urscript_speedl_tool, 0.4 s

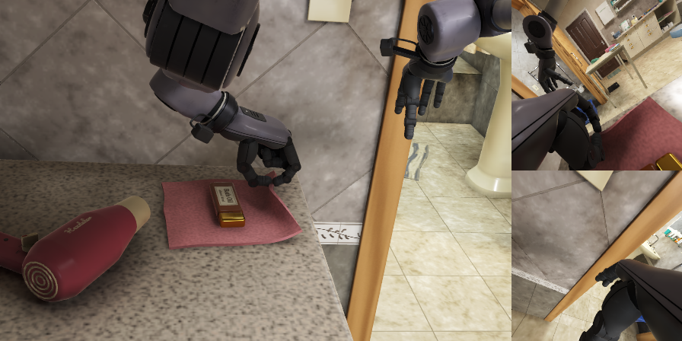R 300 400 1051, 0 100 0, 14 0 99, 96, tips 15 -12 123, 26 105 124, 5 106 125, -16 106 122, -40 102 103. L 69 469 899, 25 97 5, -95 26 -19, 0, tips 15 -36 108, 21 -50 109, 5 -45 63, -12 -43 56, -28 -40 51. Camera 506, 4 44 90, 100 -8 0

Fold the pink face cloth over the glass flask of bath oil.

speedl(in_tool([0.000, 0.000, 0.000, 0.00, 0.00, 0.00]), a=5) # right
rq_move(0) # right
set_thumb([0.000, 0.000, 0.000]) # right
set_index([0.000, 0.000, 0.000]) # right
set_middle([0.000, 0.000, 0.000]) # right
set_ring([0.000, 0.000, 0.000]) # right
set_little([0.000, 0.000, 0.000]) # right
speedl(in_tool([0.000, 0.041, -0.025, 0.05, -0.01, 0.00]), a=5) # left
rq_move(255) # left
set_thumb([0.000, -0.004, -0.001]) # left
set_index([0.000, 0.004, -0.001]) # left
set_middle([0.000, 0.000, 0.000]) # left
set_ring([0.000, 0.000, 0.000]) # left
set_little([0.000, 0.000, 0.000]) # left
